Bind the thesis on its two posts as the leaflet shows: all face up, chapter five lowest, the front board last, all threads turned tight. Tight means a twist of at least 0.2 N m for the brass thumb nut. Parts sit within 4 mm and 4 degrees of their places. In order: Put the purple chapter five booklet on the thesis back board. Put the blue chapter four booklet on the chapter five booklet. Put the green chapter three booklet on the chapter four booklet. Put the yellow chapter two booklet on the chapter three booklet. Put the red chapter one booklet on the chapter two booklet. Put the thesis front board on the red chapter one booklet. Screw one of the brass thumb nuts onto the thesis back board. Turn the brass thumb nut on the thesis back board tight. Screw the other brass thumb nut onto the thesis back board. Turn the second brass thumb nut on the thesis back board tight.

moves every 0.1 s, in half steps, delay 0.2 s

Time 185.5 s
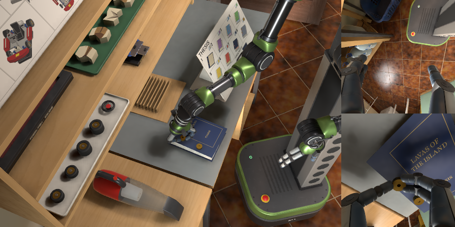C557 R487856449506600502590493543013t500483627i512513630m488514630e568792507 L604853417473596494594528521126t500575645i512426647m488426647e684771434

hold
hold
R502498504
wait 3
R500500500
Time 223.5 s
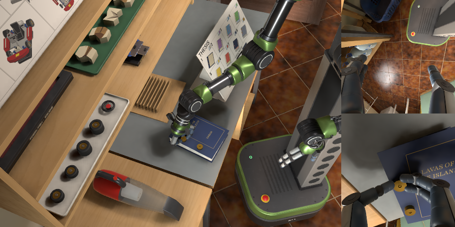C557 R487859449503600501570497571015t500484628i512512630m488519631e569793509 L604853417473596494594528521126t500575645i512426647m488426647e684771434

R504462498502494501500t500495500i500507499m500504500
R516466493502468501500t500492501i500512500m500507500
R528476485502438501500t500493501m500504500
R539486478500414500500t500495501i500506501
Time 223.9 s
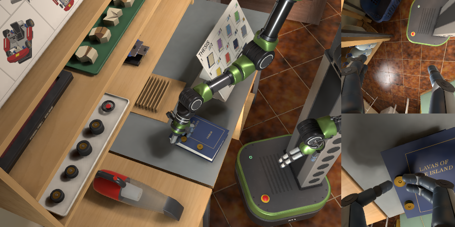C557 R488854449502600502566497575026t500479628i512520630m488524631e569793510 L604853417473596494594528521126t500575645i512426647m488426647e684771434

R542494475500404500500
R543498473498402499500
R543500473498400499500t500499500
R544500472498400499500
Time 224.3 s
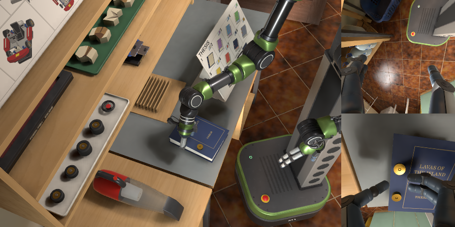C557 R494853445500600504521496598035t500474629i512526630m488526631e569793509 L604853417473596494594528521126t500575645i512426647m488426647e684771434

R545500475498400499500
R545498475498400499500
R542500475498406499500
R531510482500434497500
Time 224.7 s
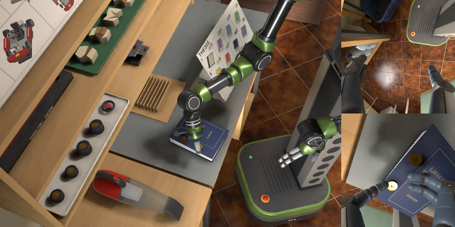C557 R501853441498600503464497593035t500473629i512526631m488526631e566791506 L604853417473596494594528521126t500575645i512426647m488426647e684771434

R516520490500464497500
R506524499
R502520501
hold
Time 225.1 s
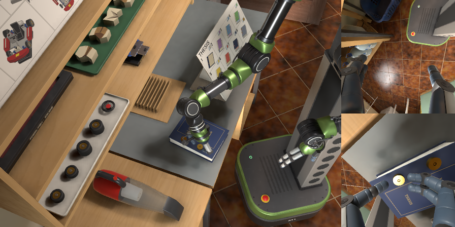C557 R505855438499600502438497578036t500473629i512526631m488526631e563789503 L604853417473596494594528521126t500575645i512426647m488426647e684771434

hold
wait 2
R503504503t500505500i500495500m500495500
R502508504
R502510504t500505500i500495500m500495500
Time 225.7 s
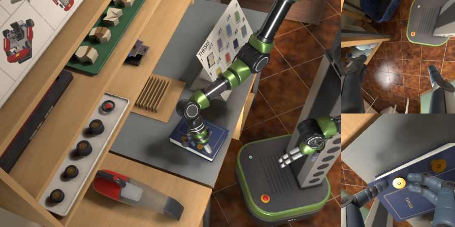C557 R505857438499600502438498578035t500473629i512526631m488526631e563789503 L604853417473596494594528521126t500575645i512426647m488426647e684771434

R500508503t500505500i500495500m500495500
R502504501500502500500t500505500i500495500m500495500
R502502501500506500500t500505500i500495500m500495500
R502500501500516500500t500499500i500495500m500495500
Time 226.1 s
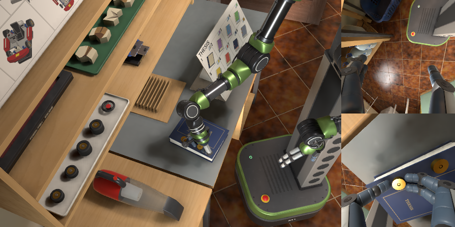C557 R505859438499600502438498578022t500480629i512519631m488520631e562789503 L604853417473596494594528521126t500575645i512426647m488426647e684771434

R502500501499530502500t500499500i500495500m500500499
R502500501500562503500i500498500m500500499
R500500500502594501500t500509496i500496498m500493497
R502500501500618500500t500516491i500491495m500487494
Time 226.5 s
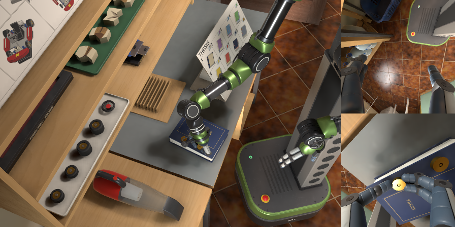C557 R505859438499600502447497585018t500481629i512514631m488518631e565790504 L604853417473596494594528521126t500575645i512426647m488426647e684771434

R502500501499628502500t500521486i500487492m500483491
R500498503499630502500t500519487
R502496501497624503500i500487493
R501496498497588503500t500516489i500490494m500482491
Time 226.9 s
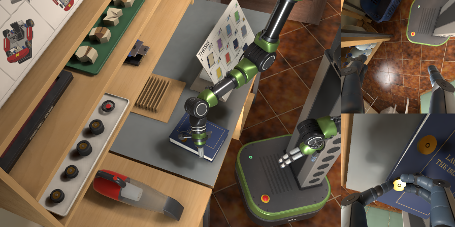C557 R505859439501600504510496599013t500484628i512512629m488517630e573794509 L604853417473596494594528521126t500575645i512426647m488426647e684771434

R503494497497550503500t500515490i500493495m500480490
Ri500499500m500477488
Rt500513493i500497499
hold
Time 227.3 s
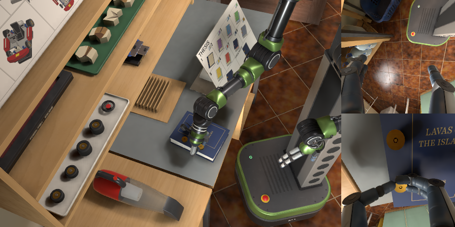C557 R504858439502600502554497584005t500489624i512502624m488521632e576795510 L604853417473596494594528521126t500575645i512426647m488426647e683771434

Rt500511495m500475486
Rt500506498i500499500m500486494
Rt500500499i500502501m500499500
Rt500498500i500503501m500501500
Rt500497499i500505500m500502499
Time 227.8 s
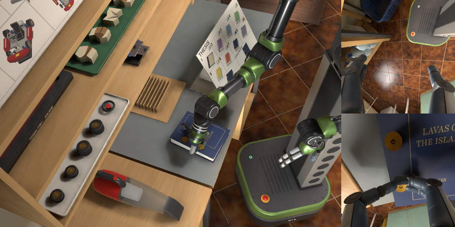C557 R504858439502600502555497583005t500489625i512501624m488522633e577795510 L604853417473596494594528521126t500575645i512426647m488426647e684771434

Rt500496500i500505500m500503499
Rt500490502i500514502m500506498
Rt500485504i500518505m500507498
R503500503t500490504i500523507m500503499
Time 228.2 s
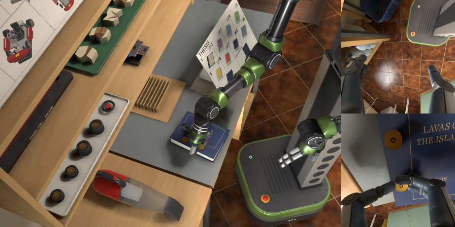C557 R505858438502600502556497583015t500484625i512506624m488526632e577795510 L604853417473596494594528521126t500575645i512426647m488426647e684771434

Ri500524506m500498499
Rt500499502i500515504
R502496501t500499501i500501501m500497500
R499494502i500495500m500498500
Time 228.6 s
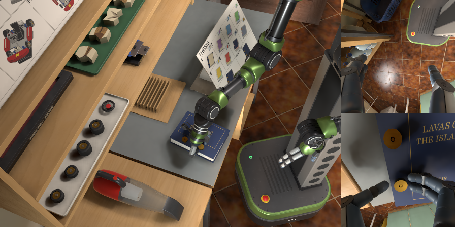C557 R505859438502600502556497583038t500474629i512531631m488528631e577795510 L604853417473596494594528521126t500575645i512426647m488426647e684771434

R499492502500492500500i500494499
R500490500500476500500
R502492501500450500500
R502494501500422500500
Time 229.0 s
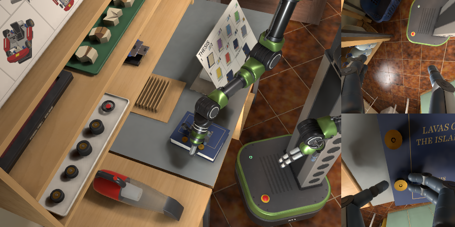C557 R505858438502600503552497585036t500473629i512527631m488526631e576795510 L604853417473596494594528521126t500575645i512426647m488426647e684771434

R502496501500400500500
R501498498498390499500
R500498500498386499500
R501498498498384499500
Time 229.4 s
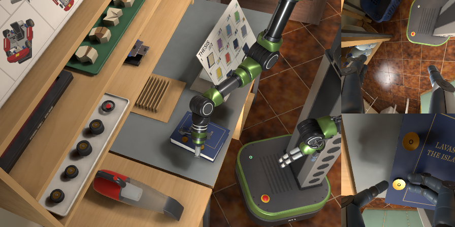C557 R505857439500600504504496600036t500473629i512526630m488526631e572794508 L604853417473596494594528521126t500575645i512426647m488426647e684771434

R502498501498402499500
R503498500497438497500
hold
hold
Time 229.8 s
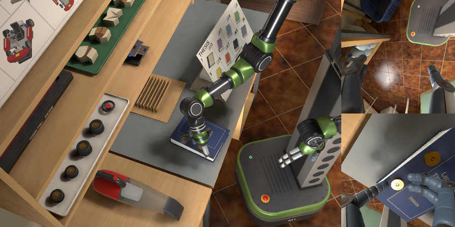C557 R505857439499600503450497586036t500473629i512526630m488526631e565790504 L604853417473596494594528521126t500575645i512426647m488426647e684771434

hold
hold
R509504502t500504500i500496500m500496500
R513508503t500505500i500495500m500495500
R514510502t500505500i500495500m500495500
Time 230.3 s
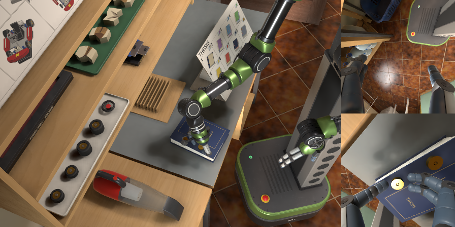C557 R505857438499600502446498584035t500473629i512526630m488526631e564790504 L604853417473596494594528521126t500575645i512426647m488426647e684771434

R509508502t500505500i500495500m500495500
Rt500505500i500495500m500495500
R502500501502502501500t500505500i500495500m500495500
R502500501502504501500t500499500i500495500m500495500
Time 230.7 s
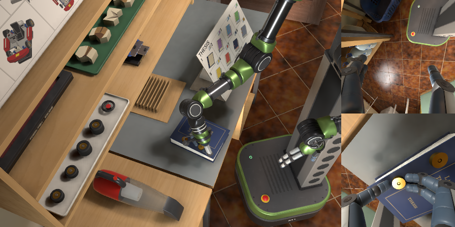C557 R507859439499600502447498585023t500480629i512520630m488520631e565791504 L604853417473596494594528521126t500575645i512426647m488426647e684771434

R502500501500506500500t500499500i500501500m500498500
R502500501499506502500t500508496i500495497m500495497
R502500501499510502500t500516490i500490494m500490494
R502498501500518500500t500521486i500485492m500485491
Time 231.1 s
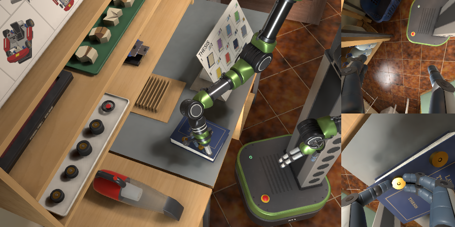C557 R507859439499600503448497586019t500480629i512518631m488516631e566791505 L604853417473596494594528521126t500575645i512426647m488426647e684771434

R500498500500530500500t500519487
R499496502500558500500t500518488i500485492m500487493
R499496502499584502500t500517489
R500496503499604502500
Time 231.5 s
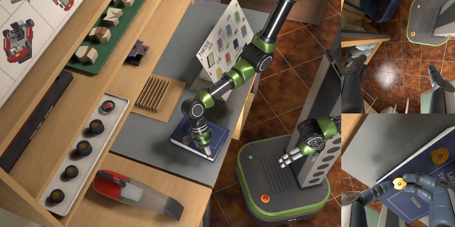C557 R507859438499600503459497591014t500485627i512516629m488514629e568792506 L604853417473596494594528521126t500575645i512426647m488426647e684771434

R502496501499612502500i500487493
R503496503499616502500
R503496500499610502500m500484492
R501496498497580503500
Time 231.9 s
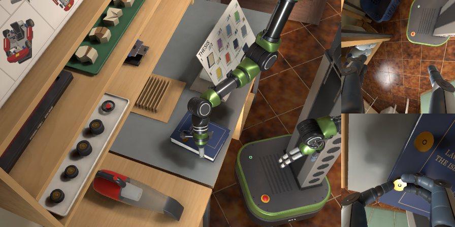C557 R506859439501600504515496599013t500485627i512514629m488517630e575795510 L604853417473596494594528521126t500575645i512426647m488426647e684771434

R501496496497544503500t500515491i500493495m500480490
Rt500515491m500477488
R504498498i500498500m500475486
Rt500511495i500497499
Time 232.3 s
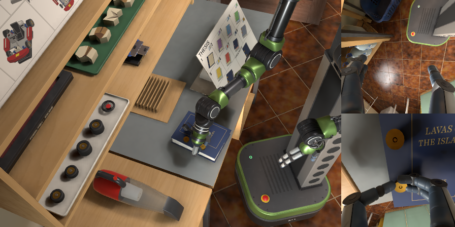C557 R506859439502600502554497584007t500489625i512505625m488521632e578795511 L604853417473596494594528521126t500575645i512426647m488426647e683771434

hold
Rt500505498i500499500m500486494
Rt500500499i500502500m500499500
R504500498t500498500i500503501m500501500
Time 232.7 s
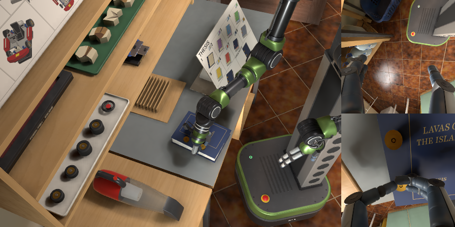C557 R506858439501600502555498583006t500490625i512503624m488522633e578796511 L604853417473596494594528521126t500575645i512426647m488426647e684771434

R504494498t500497500i500505501m500502500
R503482500t500496500i500505500m500503499
R503466500t500490502i500515503m500506498
R511444496496498505500t500482504i500522505m500514502
R527426489487494513500t500478511i500526512m500515509
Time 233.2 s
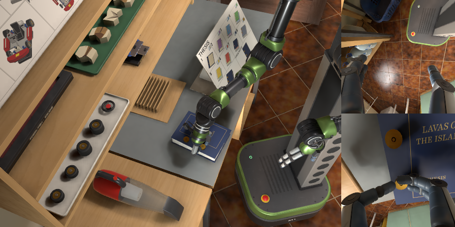C557 R506856438502600502555497583016t500484625i512510625m488526632e578796511 L604853417473596494594528521126t500575645i512426647m488426647e684771434

R544418482481492520500t500483510m500508506
R558418480475490524500i500512507m500502502
R563418480474488525500
R565420481471488525500t500499501m500499499
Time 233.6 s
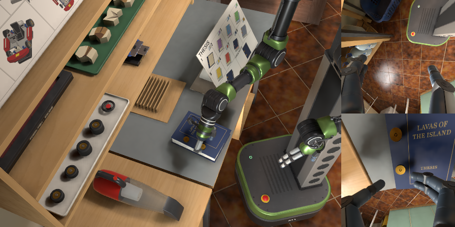C557 R512843435492599493552510585057t500463636i512535637m488539639e585798516 L604853417473596494594528521126t500575645i512426647m488426647e684771434

R555432484475490521500
hold
R514482496
hold
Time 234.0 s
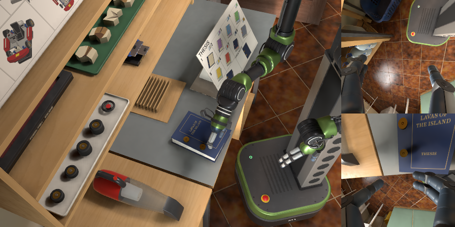C557 R521832432481596478545528585059t500462637i512537638m488538638e593799525 L604853417473596494594528521126t500575645i512426647m488426647e684771434

R500498500
hold
hold
hold
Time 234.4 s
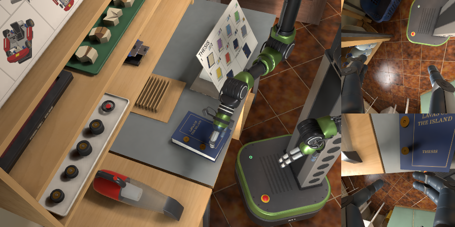C557 R521831432481596477544529585059t500462637i512537638m488538638e594799525 L604853417473596494594528521126t500575645i512426647m488426647e684771434

hold
hold
hold
hold
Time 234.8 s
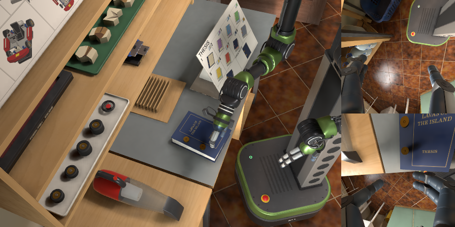C557 R521831432481596477544529585059t500462637i512537638m488538638e594799525 L604853417473596494594528521126t500575645i512426647m488426647e684771434

hold
hold
hold
hold
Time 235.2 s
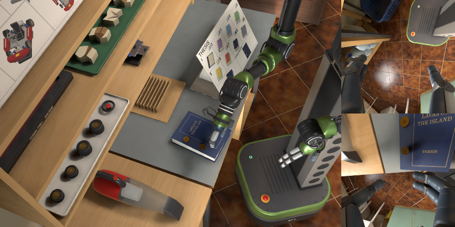C557 R521831432481596477544529585059t500462637i512537638m488538638e594799525 L604853417473596494594528521126t500575645i512426647m488426647e684771434

done
